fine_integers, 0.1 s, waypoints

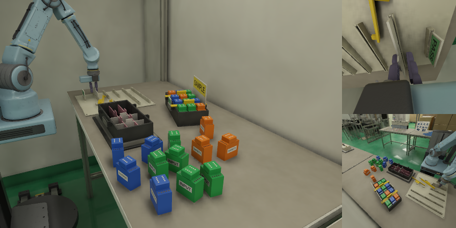R 425 170 46, 0 0 -100, -100 0 0, 15. Base. Camera 166 -1209 441, 45 81 -38, 88 -48 1
42459,16986,4598,-22167,22247,-69,1500,0,0,0

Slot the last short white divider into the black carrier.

42454,16986,4614,-22274,22137,-69,1500,0,1,0
